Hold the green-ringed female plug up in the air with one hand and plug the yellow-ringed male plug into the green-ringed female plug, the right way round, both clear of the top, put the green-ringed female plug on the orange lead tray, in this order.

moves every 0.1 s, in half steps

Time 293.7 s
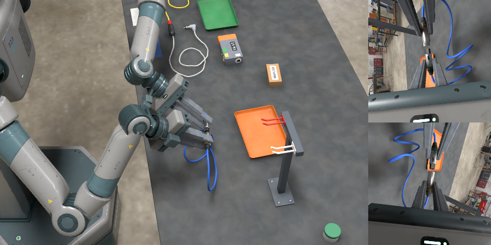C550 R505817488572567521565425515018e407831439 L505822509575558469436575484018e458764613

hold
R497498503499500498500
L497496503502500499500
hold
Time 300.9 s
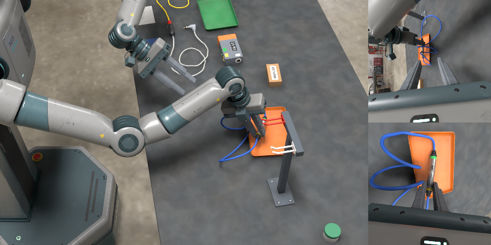C550 R547847517538593498591463481018e445806488 L491817543575558469435575485047e452759646

R508538492523504492500
R501530493523504492500
R498522496517502495500
R498512496511502495500
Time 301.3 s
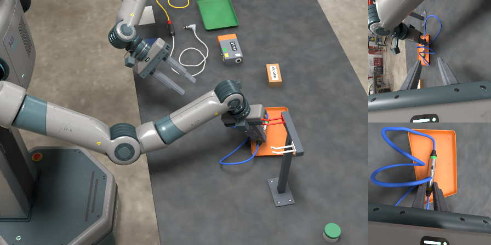C550 R548852516541591509589462475018e442811485 L491817543575558469435575485047e452759646

hold
hold
hold
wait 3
L497500497
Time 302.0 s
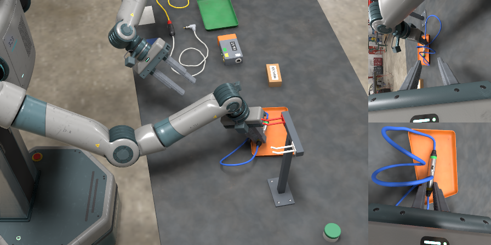C550 R548853516542590510589462474018e441813484 L491817543575558469435575485047e452759646

hold
hold
hold
hold
R498496501498500501515
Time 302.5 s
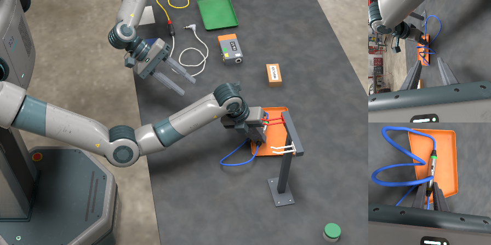C550 R548853516542590510589462474018e441813484 L490817543575558469435575485047e452759646

R498492501498500501517
R496484502
R496474500500500500504
R493454499
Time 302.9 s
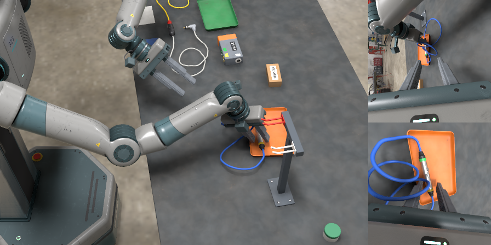C550 R548852516541591509589462474039e441812484 L490817543575558469435575485047e452759646

R490434498500500500509
R485408496
R479390496500500500512
R473370494e521462497
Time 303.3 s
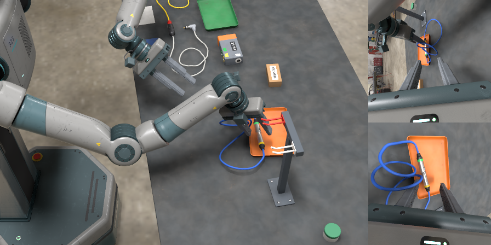C550 R546840516542590510589462474060e443809483 L490817543575558469435575485047e452759646

R469362494500500500504
R472380495
R479408496
R486446498
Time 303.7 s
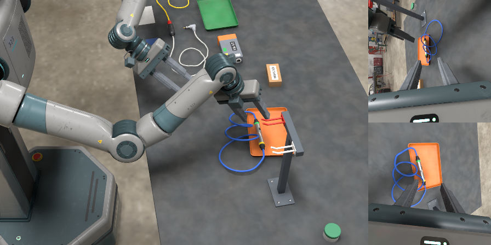C550 R542821515542590510589462474064e446803482 L490817543575558469435575485047e452759646

L500498500
R495488498
hold
hold
